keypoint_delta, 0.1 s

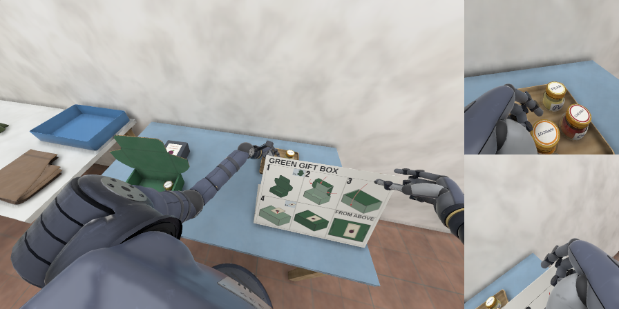R 426 348 231, -35 56 75, 91 0 42, 44, tips 15 6 125, 15 88 126, 6 44 74, -10 40 66, -21 39 59. L 232 615 507, 66 72 -24, -34 0 -94, 38, tips 15 -10 124, 15 -83 125, 6 -43 74, -10 -40 66, -21 -39 60. Base. Head 35 48. Camera 676, 0 74 67, 100 0 0

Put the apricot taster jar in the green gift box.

R500500500i500499500m500500500r500500501l500500501 L501507499498500496501500505t500501500i500500500m500500500r500500500l500500500 B500500500
